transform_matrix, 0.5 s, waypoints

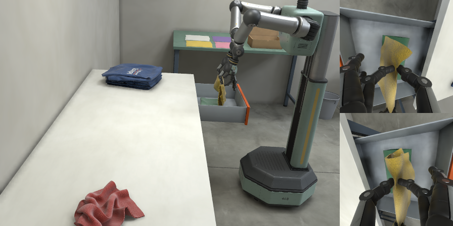R 488 -94 862, 29 -1 -96, -96 1 -29, 4, tips 0 -12 144, 23 77 145, 0 10 143, -23 87 142. L 494 75 866, 30 1 -96, 96 0 30, 2, tips 0 9 144, 23 -77 145, 0 -10 144, -23 -78 145. Base. Camera 810 2281 1625, 1 -91 -41, -100 -3 5
right matrix: -0.018 -0.958 0.287 0.488 -1.000 0.015 -0.014 -0.094 0.009 -0.287 -0.958 0.862; gripper: 0.004; thumb: 0.000 -0.012 0.144; index: 0.023 0.077 0.145; middle: 0.000 0.010 0.143; ring: -0.023 0.087 0.142
left matrix: -0.006 0.955 0.295 0.494 1.000 0.004 0.006 0.075 0.004 0.295 -0.955 0.866; gripper: 0.002; thumb: 0.000 0.009 0.144; index: 0.023 -0.077 0.145; middle: 0.000 -0.010 0.144; ring: -0.023 -0.078 0.145
base: 0.000 0.000 0.000

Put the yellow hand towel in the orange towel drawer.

right matrix: -0.014 -0.980 0.200 0.489 -1.000 0.012 -0.009 -0.094 0.006 -0.200 -0.980 0.801; gripper: 0.000; thumb: 0.000 0.013 0.130; middle: 0.000 -0.022 0.123; ring: -0.023 0.089 0.140
left matrix: -0.007 0.977 0.213 0.495 1.000 0.005 0.008 0.076 0.007 0.213 -0.977 0.805; gripper: 0.000; thumb: 0.000 -0.015 0.130; index: 0.023 -0.078 0.144; middle: 0.000 0.022 0.124
